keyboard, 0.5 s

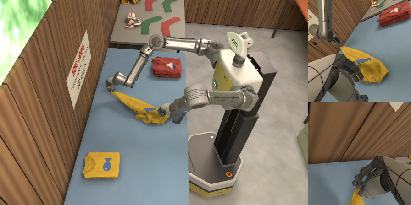R -255 1498 1452, 0 100 0, -60 0 80, 0, tips 21 62 128, 29 62 137, 5 45 129, -11 52 132. L 146 1430 1167, 2 100 -1, 67 -2 -74, 40, tips 14 -22 134, 25 -78 135, 7 -79 135, -12 -79 131. Base. Camera 1590, 3 74 67, 100 -4 0

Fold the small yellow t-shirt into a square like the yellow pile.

L> a1 f49 w55 k1 q4 l1
